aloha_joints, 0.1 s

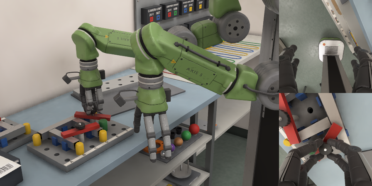R joints 10 -26 87 41 135 128 -156, 473 -269 90, 0 0 -100, 18 -98 0, 8, tips 19 -12 145, 18 11 145, -18 10 145, -18 -11 145. L joints -17 -48 90 74 111 158 -142, 374 109 154, 0 0 -100, 0 -100 0, 126, tips 18 74 147, 18 -74 147, -18 -74 147, -18 74 147. Torso joints 781. Base. Camera 603 868 606, -24 -90 -38, -96 26 -2
[-0.294, -0.832, 1.564, 1.300, 1.940, 2.759, -2.478, 1.00, 0.018, 0.074, 0.147, 0.018, -0.074, 0.147, -0.018, -0.074, 0.147, -0.018, 0.074, 0.147, 0.181, -0.448, 1.511, 0.713, 2.350, 2.226, -2.724, 0.06, 0.019, -0.012, 0.145, 0.018, 0.011, 0.145, -0.018, 0.010, 0.145, -0.018, -0.011, 0.145, 0.781, 0.000, 0.000, 0.000]

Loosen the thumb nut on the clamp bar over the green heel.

[-0.293, -0.829, 1.562, 1.299, 1.941, 2.758, -2.478, 1.00, 0.018, 0.074, 0.147, 0.018, -0.074, 0.147, -0.018, -0.074, 0.147, -0.018, 0.074, 0.147, 0.181, -0.447, 1.516, 0.711, 2.347, 2.232, -2.728, 0.24, 0.019, -0.024, 0.147, 0.018, 0.024, 0.147, -0.018, 0.024, 0.147, -0.018, -0.024, 0.147, 0.781, 0.000, 0.000, 0.000]
